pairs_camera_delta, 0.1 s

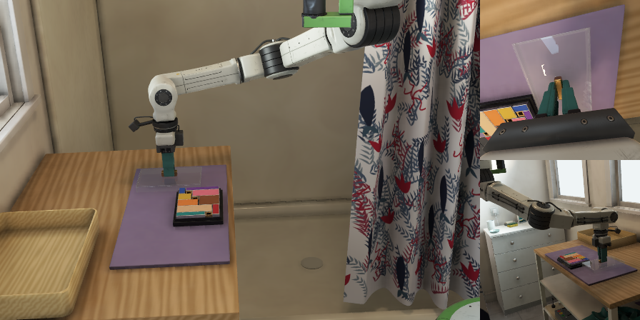R -198 29 1853, 4 92 39, -2 -39 92, 13. Base. Camera 792, -4 -92 -39

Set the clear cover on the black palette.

position x=+2 y=-26 z=-16 rotation rx=+0.1 ry=+3.2 rz=+1.3 grip=-5 | base forward=+0 left=+0 turn_left=+0.0
